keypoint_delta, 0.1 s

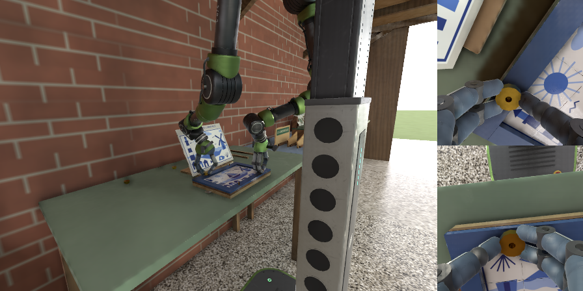R 193 310 893, 0 100 -1, -67 -1 -74, 14, tips 0 -16 144, 12 15 145, -12 15 145. L -71 310 883, -1 100 1, 98 1 -22, 14, tips 0 17 143, 12 -15 145, -12 -14 145. Base. Camera 358, -1 21 98, 100 3 0

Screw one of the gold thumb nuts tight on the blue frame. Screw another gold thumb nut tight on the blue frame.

R500499499497501480505501521t500526486i500481492m500479491 L499499500483499493522500507t500473485i500522490m500521491 B500500500
